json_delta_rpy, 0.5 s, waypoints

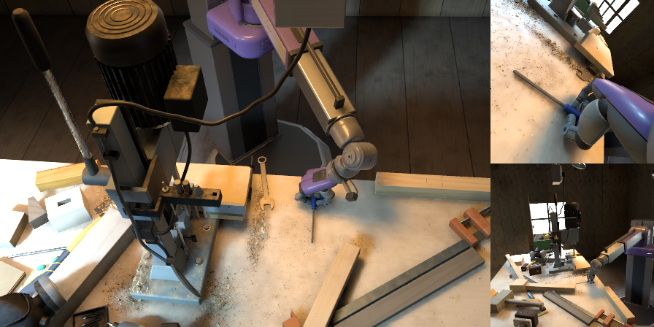R 621 -268 -3, 0 0 -100, -70 -71 0, 0, tips 18 34 104, 19 59 104, 6 36 85, -8 31 77, -18 32 69. Camera 1225 -795 1174, -56 31 -77, 59 80 -10

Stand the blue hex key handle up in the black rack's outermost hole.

{"arm": {"position": {"x": 1.0, "y": -4.5, "z": 43.8}, "rotation": {"roll": -0.4, "pitch": -0.3, "yaw": 2.0}, "grip": 0.01, "thumb": {"thumb_x": 1.1, "thumb_y": 7.4, "thumb_z": -3.2}, "index": {"index_x": 2.0, "index_y": -9.2, "index_z": -5.1}, "middle": {"middle_x": 0.6, "middle_y": -2.9, "middle_z": -7.5}, "ring": {"ring_x": 0.2, "ring_y": -1.8, "ring_z": -7.0}, "little": {"little_x": 2.1, "little_y": -1.6, "little_z": -7.8}}}
